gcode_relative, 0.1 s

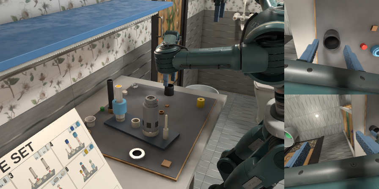R 309 -298 1191, 0 0 -100, 0 100 0, 110. L 453 -31 929, 0 0 -100, 15 99 0, 60. Base. Camera 67 1016 1427, 40 -79 -46, -89 -45 -1

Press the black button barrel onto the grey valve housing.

G4 P0
